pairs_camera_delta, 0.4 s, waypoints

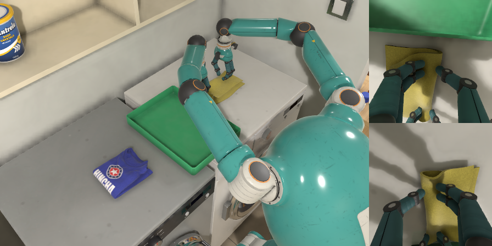R 168 -217 1562, 2 71 71, 70 49 -52, 21, tips 0 -19 145, 12 19 146, -12 19 146. L 58 -138 1489, 5 68 74, -73 -48 49, 21, tips 0 19 146, 12 -19 146, -12 -19 147. Base. Camera 1003, -1 -69 -72

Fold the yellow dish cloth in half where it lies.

R: position x=+3 y=+2 z=+1 rotation rx=+0.1 ry=+0.0 rz=+0.1 grip=-13 thumb thumb_x=+0 thumb_y=+8 thumb_z=+0 index index_x=+0 index_y=-7 index_z=+0 middle middle_x=+0 middle_y=-5 middle_z=+1 | L: position x=+2 y=+2 z=+1 rotation rx=+0.1 ry=-0.1 rz=+0.0 grip=-14 thumb thumb_x=+0 thumb_y=-8 thumb_z=+0 index index_x=+0 index_y=+6 index_z=+0 middle middle_x=+0 middle_y=+7 middle_z=+0 | base forward=+0 left=+0 turn_left=+0.0
